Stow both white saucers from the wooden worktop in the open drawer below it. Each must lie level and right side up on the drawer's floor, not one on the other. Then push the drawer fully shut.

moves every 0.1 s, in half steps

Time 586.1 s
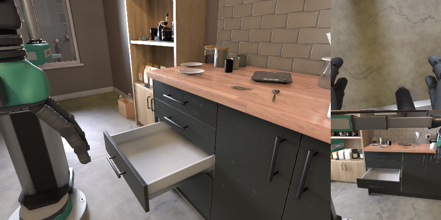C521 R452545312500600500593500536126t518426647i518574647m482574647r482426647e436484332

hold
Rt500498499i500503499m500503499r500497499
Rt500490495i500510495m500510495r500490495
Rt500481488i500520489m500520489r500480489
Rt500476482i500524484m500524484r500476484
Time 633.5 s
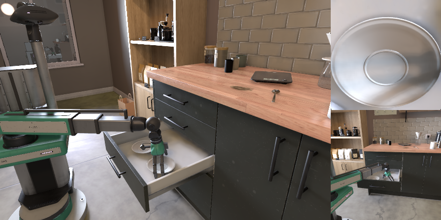C521 R494668471514599499509500600126t518405632i518595633m482595633r482405633e461607474

R500488500e500488500
R500472500e500472500
R500456500e498462501
R500446500e496456502
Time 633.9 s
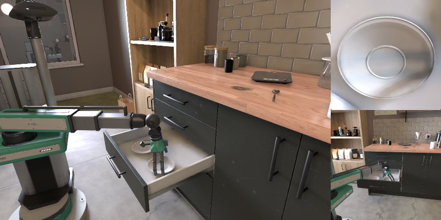C521 R494662471514599499509500600126t518405632i518595633m482595633r482405633e461601474

R500442500e496456500
R500444500e496456502
R500446500e498458501
R500444500e498458501
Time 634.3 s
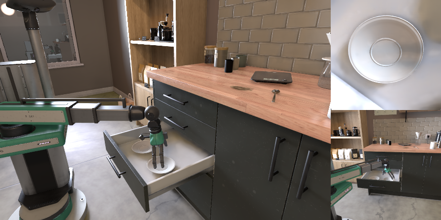C521 R494652471514599499509500600126t518405632i518595633m482595633r482405633e460591474

R500444500e498458501
R500450500e500458500
R500464500e504464500
hold
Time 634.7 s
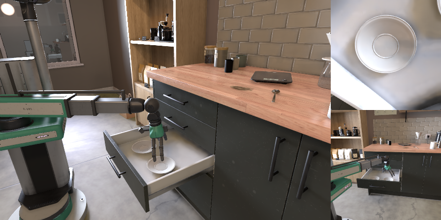C521 R494643471514599499509500600126t518405632i518595633m482595633r482405633e461582474

hold
hold
hold
R497500497499498498500t500503502i500498501m500499501r500502501
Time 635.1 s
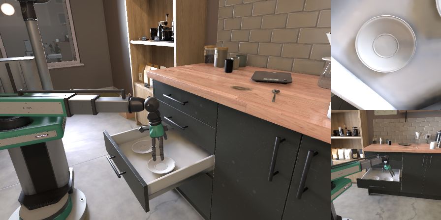C521 R494643471514599499509500600126t518405632i518595633m482595633r482405633e461582474

R492498492500498494500t500512509i500490507m500490507r500510507
R487496484500494489500t500513509i500488508m500488508r500512508
R479494476498490486500t500512508i500489507r500511507
R471492467499488481500t500511507i500487508m500488507r500513508
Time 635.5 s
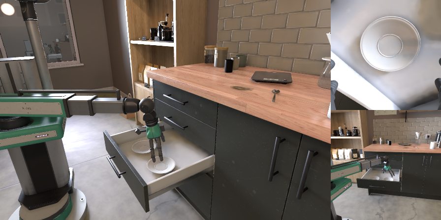C521 R491642467521598499504500600126t518418642i518584640m482585640r482415640e454582471

R462488457499484477500i500489506m500487506r500512506
R453486446501480476500t500508503i500489505m500488505r500511505
R447484442501476478500t500507501i500489502m500490503r500511502
R445486436503476481500t500506500i500488501m500488501r500513501
